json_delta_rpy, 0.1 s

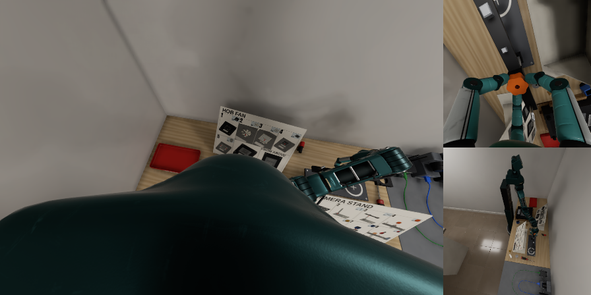R 347 -492 1064, 1 0 -100, -62 78 -1, 33, tips 0 -25 151, 22 13 152, -22 13 151. Base. Camera 88 10 1691, 40 7 -91, 17 -99 0

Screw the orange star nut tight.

{"arm": {"grip": 0.12, "thumb": {"thumb_x": 0.0, "thumb_y": -3.2, "thumb_z": 1.7}, "index": {"index_x": 3.5, "index_y": 2.0, "index_z": 1.5}, "middle": {"middle_x": -3.5, "middle_y": 2.0, "middle_z": 1.5}}}
